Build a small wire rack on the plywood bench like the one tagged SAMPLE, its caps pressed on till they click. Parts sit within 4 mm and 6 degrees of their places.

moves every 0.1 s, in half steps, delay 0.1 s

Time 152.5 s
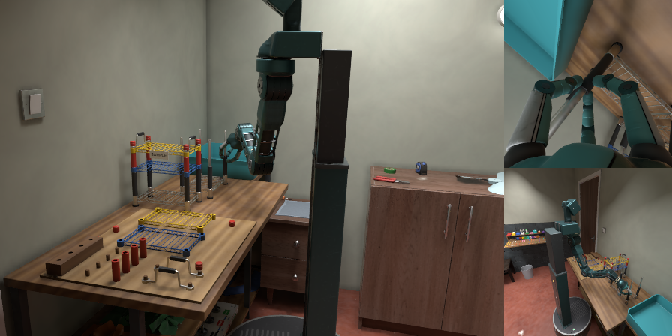C514 R469620757453578542474533409020t500481653i515509653m485509653e508604658

Rt500504498i497497498m503497498
Rt500501499i499499499m501499499
R501500499t500499500i501500500m499500500
R511484491t500499500i502501500m499501500
R520466480t500498500m498501500
R530452473t500498500i503502500m498501500
R533448463497498497500t500495500i506503501m495503500
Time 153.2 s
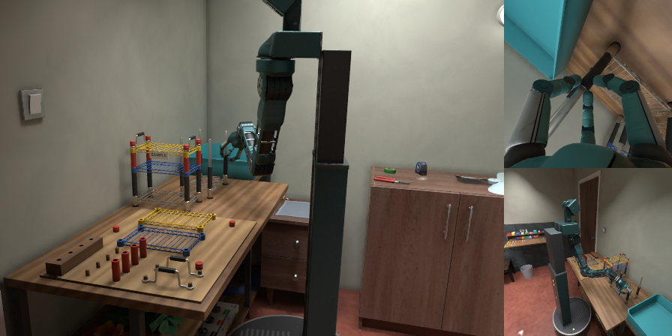C514 R471617756453578542474533409023t500479653i516509652m483510653e508604657

R533458444495496490500t500490500i510506500m491505500
R532472424491492484500t500486500i513508500m487507500
R528490408489490477500t500484500i515509500m485509500
R521504398487488475500t500483500i516509500m484509500
R512518393486486474500t500483500i516509500m484509500
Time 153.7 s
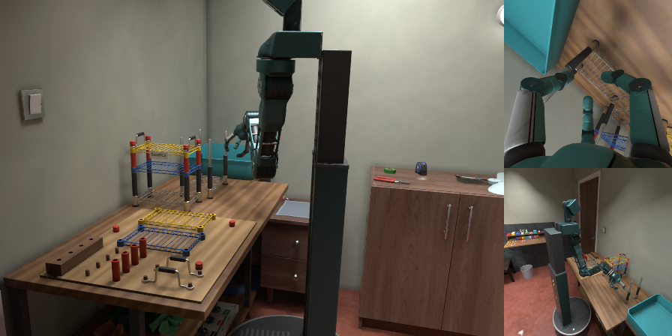C514 R479608739460584536481531407054t500464653i530517653m470517653e511606652

R505524392486484474500t500482500i516509500m484509500
R496528393487484475500t500482500i516509500m484509500
R487532395489484477500t500482499i516509499m484509499
R475534395487484478500t500483499i516509499m484509499
R467534399488486481500t500482499i516509499m484509499
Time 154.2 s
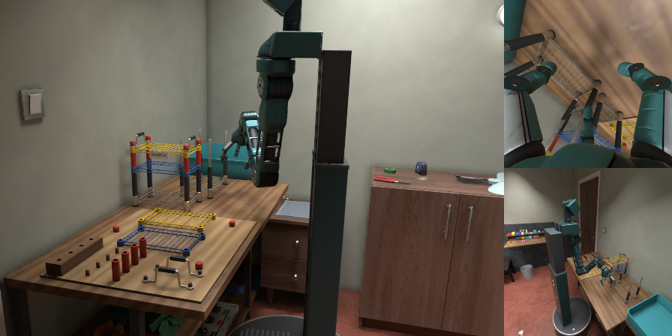C514 R481615711476594523500523403110t500435653i554531653m446531653e512610637

R460534403489486482500t500485500i514508500m486508500
R456534405491484484500
R455532404492484485500
R456530402492484488500t500501500
R457524401492484488500t500501500
